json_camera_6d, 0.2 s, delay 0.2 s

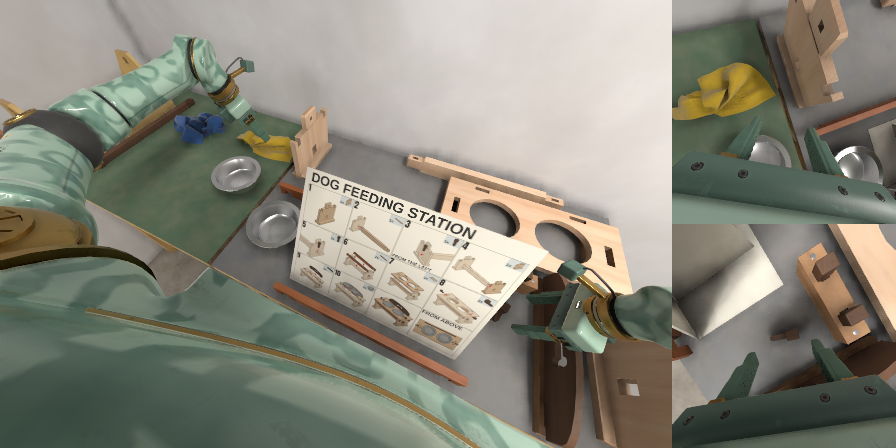R 406 190 474, -19 34 92, 70 -61 37, 74. L -220 -271 651, 33 34 88, 56 68 -47, 60. Base. Camera 574, 0 -54 -84
{"right": {"position": [0.406, 0.190, 0.474], "rotation": [-0.690, -0.714, 0.123, 0.698, -0.610, 0.375], "gripper": 0.074}, "left": {"position": [-0.220, -0.271, 0.651], "rotation": [0.758, -0.651, -0.037, 0.560, 0.679, -0.475], "gripper": 0.060}, "base": [0.000, 0.000, 0.000]}

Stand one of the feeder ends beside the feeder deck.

{"right": {"position": [0.406, 0.190, 0.474], "rotation": [-0.689, -0.714, 0.123, 0.698, -0.610, 0.375], "gripper": 0.074}, "left": {"position": [-0.146, -0.316, 0.625], "rotation": [0.585, -0.800, 0.135, 0.782, 0.511, -0.357], "gripper": 0.054}, "base": [0.000, 0.000, 0.000]}
